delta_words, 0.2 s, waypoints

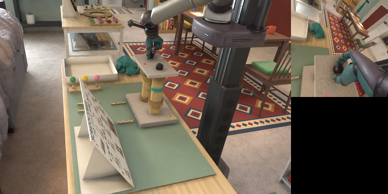R 60 463 1207, 0 100 -1, 32 1 95, 44, tips 14 18 124, 24 76 126, 6 77 125, -10 41 64, -22 40 58. Base. Camera 773, 4 51 86, 100 -8 0

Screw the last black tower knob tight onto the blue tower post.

R up 1 tipaway 1 ccw 35 close 1t500500500i500500500m500501500r500500501l500500501 B500500500
